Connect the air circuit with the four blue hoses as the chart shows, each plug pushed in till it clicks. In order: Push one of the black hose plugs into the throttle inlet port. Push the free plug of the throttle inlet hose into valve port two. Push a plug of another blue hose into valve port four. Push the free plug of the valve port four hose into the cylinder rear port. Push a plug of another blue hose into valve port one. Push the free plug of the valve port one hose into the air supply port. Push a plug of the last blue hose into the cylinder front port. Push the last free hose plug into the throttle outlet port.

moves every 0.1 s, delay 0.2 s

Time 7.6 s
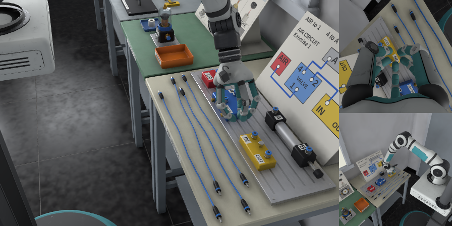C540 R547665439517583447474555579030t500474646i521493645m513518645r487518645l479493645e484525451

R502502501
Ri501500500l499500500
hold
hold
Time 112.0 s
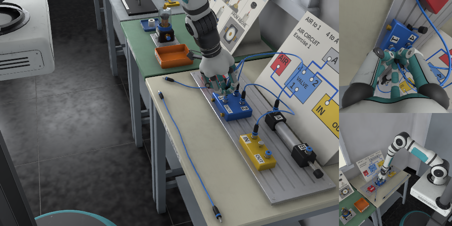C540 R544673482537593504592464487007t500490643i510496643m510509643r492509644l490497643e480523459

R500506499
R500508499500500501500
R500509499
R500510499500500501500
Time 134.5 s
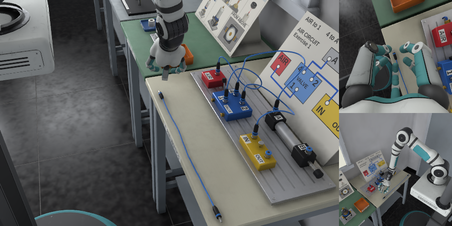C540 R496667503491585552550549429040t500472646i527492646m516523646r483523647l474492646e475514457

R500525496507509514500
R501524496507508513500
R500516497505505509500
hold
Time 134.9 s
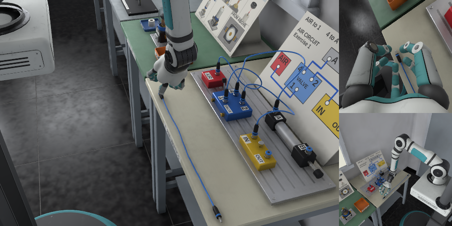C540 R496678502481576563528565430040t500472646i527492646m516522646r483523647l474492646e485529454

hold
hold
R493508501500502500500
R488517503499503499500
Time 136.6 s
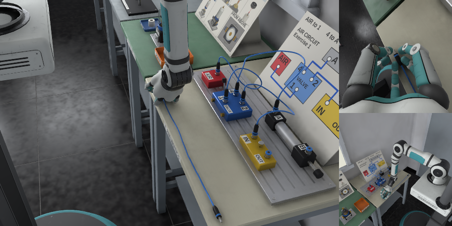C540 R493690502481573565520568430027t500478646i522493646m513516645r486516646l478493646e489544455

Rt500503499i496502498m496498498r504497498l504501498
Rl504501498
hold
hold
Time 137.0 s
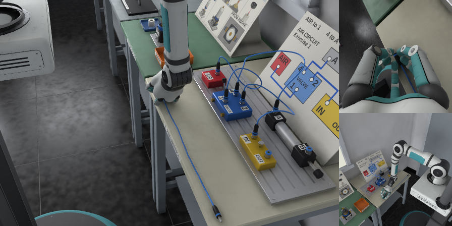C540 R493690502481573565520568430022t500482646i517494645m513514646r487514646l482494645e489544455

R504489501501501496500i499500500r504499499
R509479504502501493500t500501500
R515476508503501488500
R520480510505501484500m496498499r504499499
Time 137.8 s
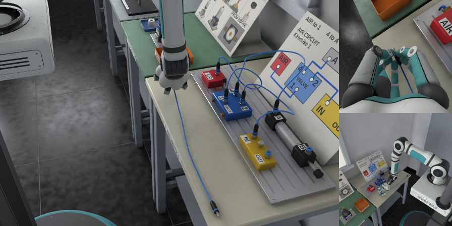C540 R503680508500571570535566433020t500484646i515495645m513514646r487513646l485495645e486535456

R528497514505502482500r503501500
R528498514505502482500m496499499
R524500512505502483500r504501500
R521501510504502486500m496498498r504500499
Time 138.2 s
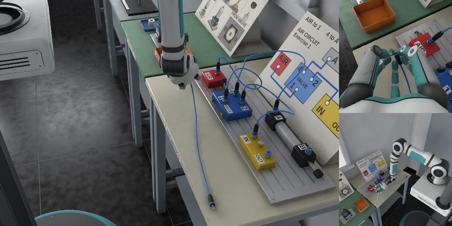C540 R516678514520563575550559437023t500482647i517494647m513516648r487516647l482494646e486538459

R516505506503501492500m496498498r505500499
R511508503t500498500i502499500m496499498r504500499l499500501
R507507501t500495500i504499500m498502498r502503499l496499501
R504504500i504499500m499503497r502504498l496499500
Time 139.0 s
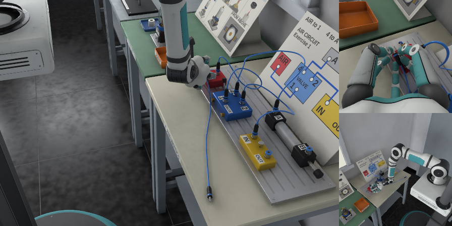C540 R528682520533553578560552439028t500477647i521493647m513517645r488519646l479493646e487549461

Rm499504502r501503501
Rm500504502
Rr500502501
hold
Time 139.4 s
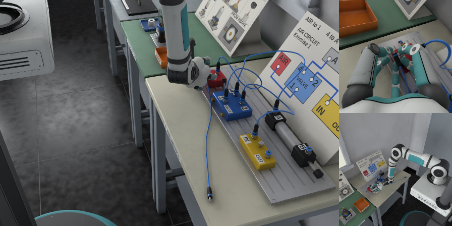C540 R529682520533553578560552439028t500477647i522493647m512517645r487519646l478493646e487550461

Rm500505502
R500500498t500501500i499500500m501503502l501500500
Rt500505500i496501500m499499501r502498501l504501500
R500499498i495501500m498498501r502497501
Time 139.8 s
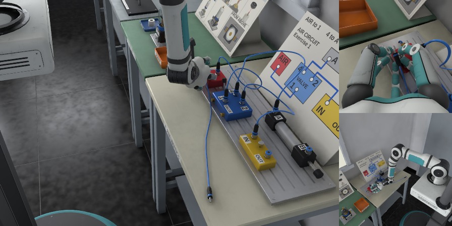C540 R529682520533553578560552439029t500477647i522493647m512518645r487519646l478493646e487550461

Rt500505500i495502500m497498501l505502500
Rt500505500i495502500m497497500r504496500l505502500
Rt500505500i495502500m496496500r504496500l505502500
Rt500505500i495502500m496496500r505495499l505502500
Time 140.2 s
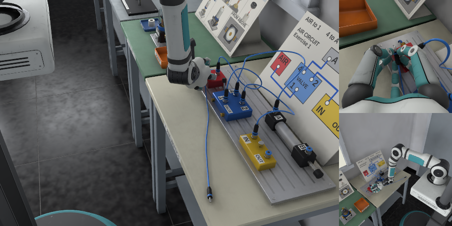C540 R529682519533553578560552439023t500482647i518494647m512516647r487516647l482494647e487550461

Rt500505500i495502500m496496500r502499499l505502500
Rt500505500i494502500m499500500l505502500
Rt500500499i499500499m499501499l506502499
Rt500506497i491502495m493493495r506494496l507502496
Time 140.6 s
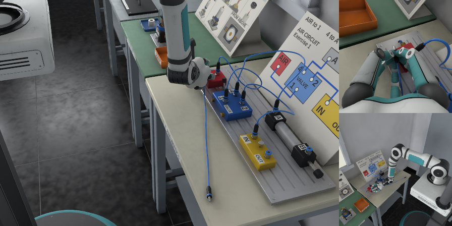C540 R529682519533553578560552439014t500488647i513496647m510512648r489513648l487496647e487550461

Rt500519488i474508481m482477482r517479483l524507482
R499499499t500529478i461512465m475467466r525468467l537511465
Rt500530476i460513461m474466462r526468464l539512462
Rt500531473i459514456m473465457r527467460l541512457
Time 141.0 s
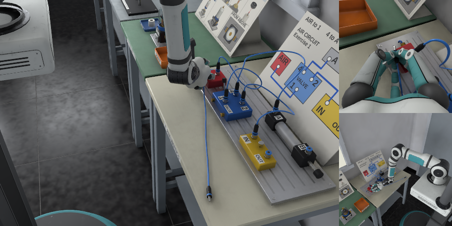C540 R529682520533553578560552439011t500490646i511497647m509511647r489512646l490497647e487550461

Ri459514457
Rt500530475r527468461
hold
R499499498499500500500
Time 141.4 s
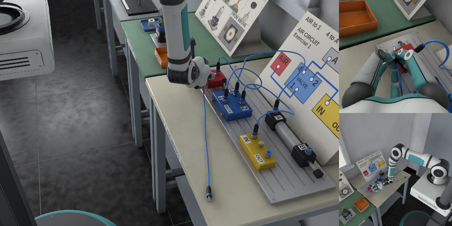C540 R529682520533553578560552439008t500492645i510497646m509510646r490510646l491498646e487550461

R496487497499498500500
R493473495499495501500
R493459492498491502500
R493453488496488502500
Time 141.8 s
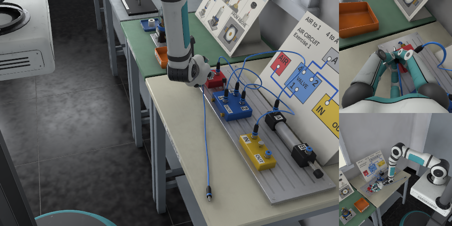C540 R528678519532554578561552440007t500492645i509497646m509510646r490510646l491498646e487547460

R495452481494488501500
R496454475494488501500
R498457469493489500500
R501461465491490498500
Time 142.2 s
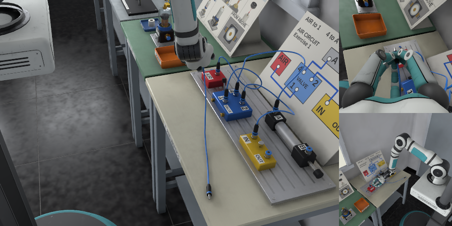C540 R525659513518560578569549447007t500492645i509497646m509510646r490510646l491498646e485528453

R504465461490491497500
R507469459489492497500
R512474457488493496500
R517477456488493495500
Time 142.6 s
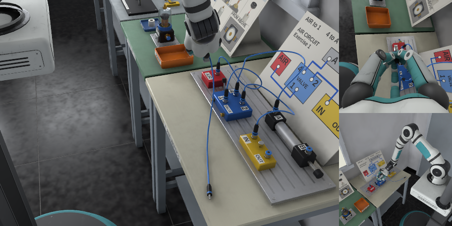C540 R526644497510569571578540451007t500492645i509497646m509510646r490510646l491498646e478510442

R521481456487493493500
R524484457485493492500
R526487459485494492500
R528489460485494492500
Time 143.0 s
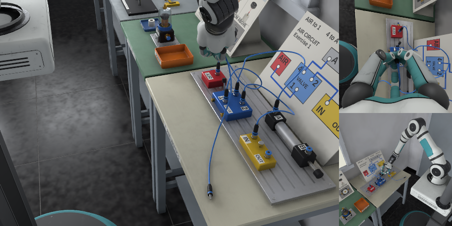C540 R533635478510581558585523454007t500492645i509497646m509510646r490510646l491498646e472500433

R530491460484494492500
R531494461484495492500
R531496462484495491500
R532497463484495491500
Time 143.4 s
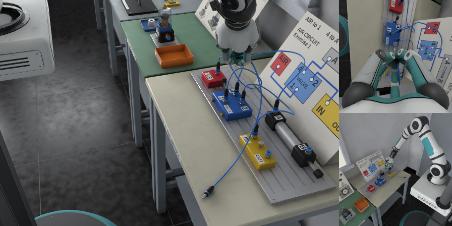C540 R546631460515590540591503459007t500492645i509497646m509510646r490510646l491498646e470497429

R533500463484495492500
R533503463484494492500
R534508464484494491500
R534513466485494492500
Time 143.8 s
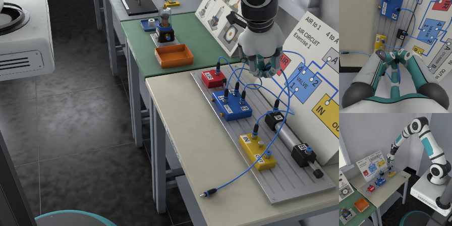C540 R560631444524595520593483468007t500492645i510497646m509510646r490510646l491498646e472499427

R533521470486493493500
R531528475486492493500
R528536481486491494500
R526540486487490495500
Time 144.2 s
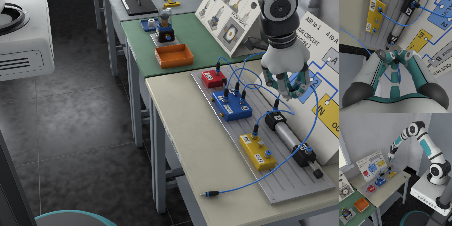C540 R575638429533594503593468483007t500492645i510497646m509510646r490510646l491498646e479507425

R523542489489490495500
R520540491490490495500
R515534494492491495500
R510526497495493496500
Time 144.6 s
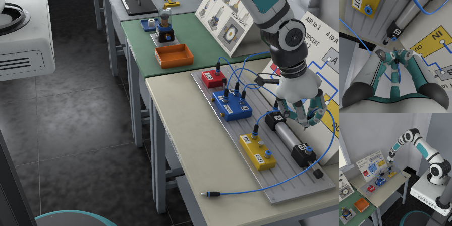C540 R587656423540591492592460504007t500492645i510497646m509510646r490510646l491498646e489524425

R505514498497496498500
R501504499
hold
hold
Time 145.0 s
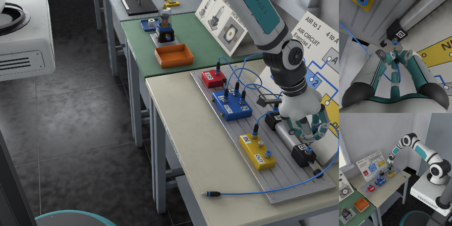C540 R591665422544589489589457514007t500492645i510497646m509510646r490510646l491498646e493535426

hold
hold
R501506500503500500500
R501511501505500500500
R501509500
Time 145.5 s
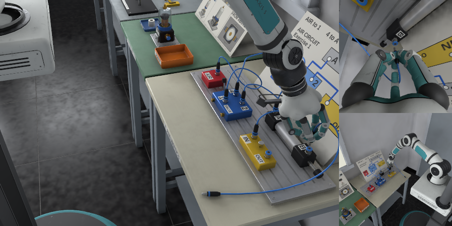C540 R591665422544589489589457514007t500492645i510497646m509510646r490510646l491498646e493535426

R501504499
R501502499
R501501499
R500501499
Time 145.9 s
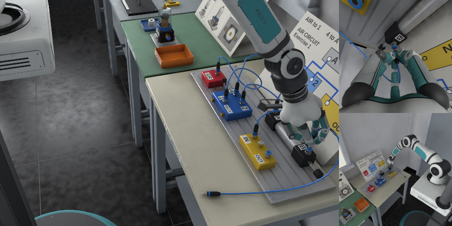C540 R592669422544589493589457513007t500492645i510497646m509510646r490510646l491498646e494538425

R499502500
hold
hold
hold
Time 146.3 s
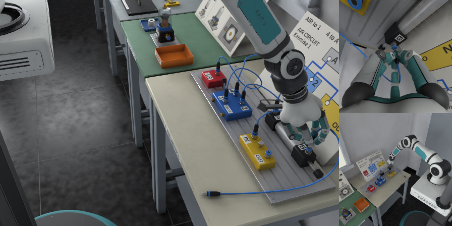C540 R592670422544589493589457512007t500492645i510498646m509510646r490510646l491498646e494539425

R499503499
R499506499
R500509499501500500500
R500510500501500501500
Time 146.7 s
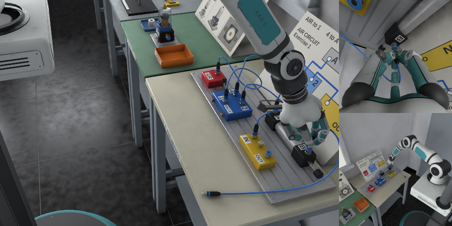C540 R592670422544589493589457513007t500492645i510498646m509510646r490510646l491498646e495540425

R500510500
R500512499
R499512499500500501500
hold
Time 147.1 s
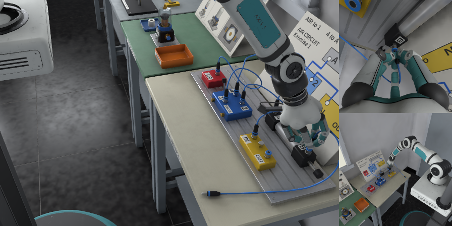C540 R592671422544590494589457512007t500493645i510498646m509510646r490510646l491499645e495542424

hold
hold
hold
R500501500
R500496500
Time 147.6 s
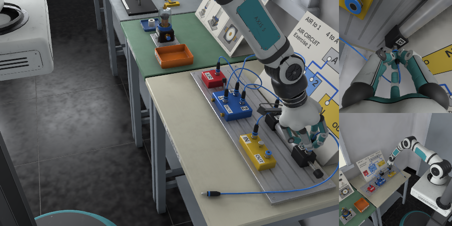C540 R592673422543590494590457512007t500493644i510498646m510510646r490510646l491499645e495542424

R500496499
hold
hold
Rt500525479i463512463m474468463r525470465l536510464
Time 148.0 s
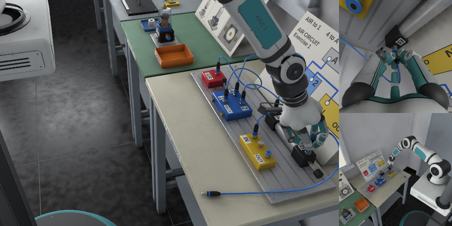C540 R592672422543590494590458512007t500493644i509497646m510510646r490510646l491498645e495542424

Rt500510491i480506482m484482482r515483483l519505483
Rt500490500i505498498m499502497r501503498l495497498
Rt500483502i514496501m505511500r496510501l486494501
Rt500483502i516496501m505513501r495513502l484495502
R497498500t500490502i513497502m505511502r495511502
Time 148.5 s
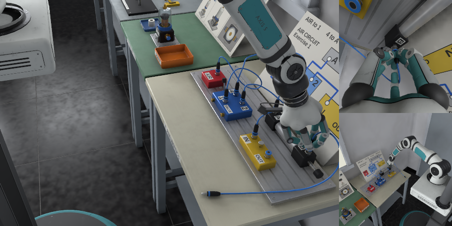C540 R592672422543590494590458512012t500487644i512495645m511510645r489510644l488496644e495541424

Rt500498501i505499501m502504501r498504501l496499501
Ri500500501m501500500
Rm500498500r501499500
hold
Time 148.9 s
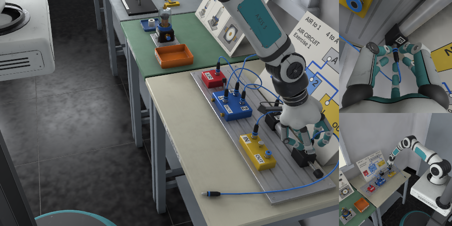C540 R592671422543590493590458512036t500474647i525492647m515522647r485521647l475492646e495541424

Rr500499500
hold
hold
hold
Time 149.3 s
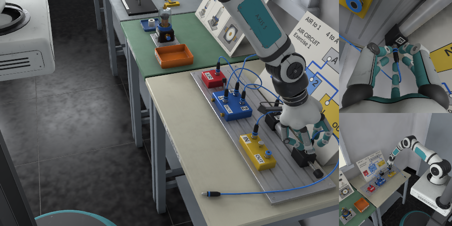C540 R592672422543590493590458512034t500475647i524492647m515520646r485520647l476492646e495541424

hold
R499499500
hold
hold
R490485502t500497500i503499500m501503500r499503500l497499500
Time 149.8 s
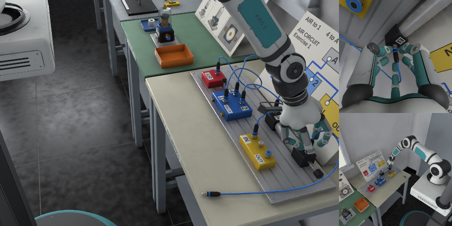C540 R592672422543590493590458512034t500475647i524492647m515520646r485520647l476492646e495541424

R480470503500500501500
R472460504497499506500r499502500l498499500
R467460504495499511500m501501500r499501500
R462466498495500515500
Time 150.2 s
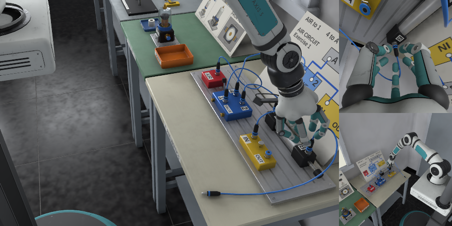C540 R587663423542591493590459513038t500473647i526492647m516522646r484522647l474492646e493533425

R456476489495502518500
R454485483496503519500
R454491479496503519500
R454495476497503519500
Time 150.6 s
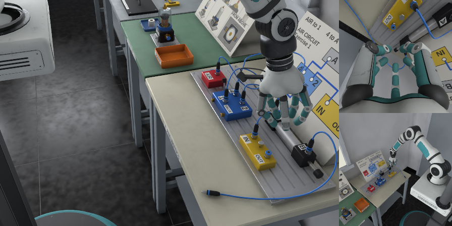C540 R569651421521597486597481514040t500472647i527492647m516523646r484523647l474491646e486517426

R455498475499504520500
R458501476500505520500
R460505476500506520500
R462512478501506519500
